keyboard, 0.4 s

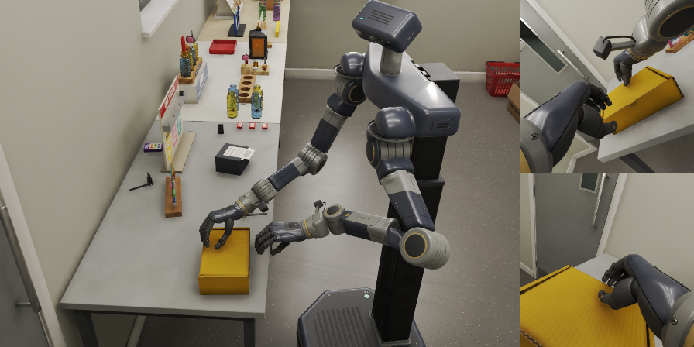R -156 1076 1243, -33 82 -47, -88 -45 -15, 17, tips 16 31 124, 21 63 125, 4 63 125, -12 64 121, -28 66 109. L 14 1050 1191, -50 87 0, 87 50 -1, 33, tips 15 -23 124, 21 -71 126, 4 -71 125, -13 -70 122, -27 -73 109. Base. Camera 1172, 0 55 84, 100 1 0

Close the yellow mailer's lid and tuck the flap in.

R> r1 z10 L> a2 s2 x1
